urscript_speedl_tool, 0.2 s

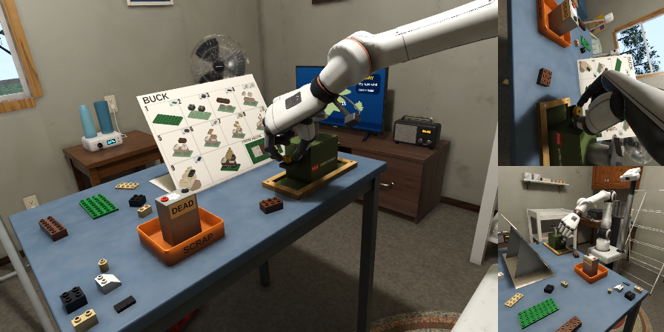R 75 298 793, 3 87 50, -100 -1 8, 9, tips 21 46 176, 24 91 178, 7 61 105, -14 57 93, -30 56 84. Base. Camera 398, -3 37 93, 100 9 0

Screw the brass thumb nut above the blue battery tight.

speedl(in_tool([0.001, 0.004, -0.001, 0.38, 0.02, 0.66]), a=5)
rq_move(255)
set_thumb([0.005, 0.044, -0.010])
set_index([0.006, -0.041, -0.012])
set_middle([0.003, -0.005, -0.012])
set_ring([0.000, 0.004, -0.017])
set_little([0.000, 0.000, -0.010])
set_base([0.000, 0.000, 0.00])
